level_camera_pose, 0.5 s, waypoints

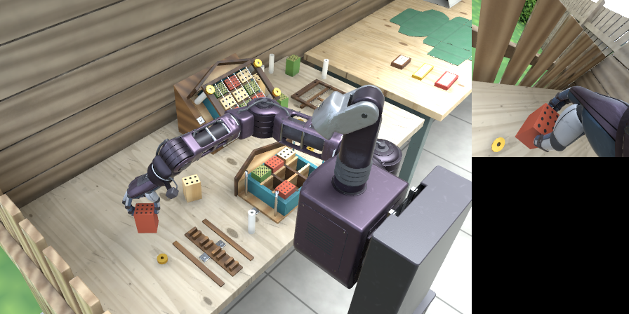R -236 886 770, 0 100 0, -100 0 -1, 44, tips 13 10 105, 19 66 106, 5 66 105, -8 35 48, -18 34 44. Base. Camera 1076, 0 67 74, 100 0 0
R441721442500600500400500499044t500500500i500500500m500500500r500500500l500500500 B500500500

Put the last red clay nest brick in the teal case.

R441721443500600500400500499029t501518497i499490499m500490498 B510413525
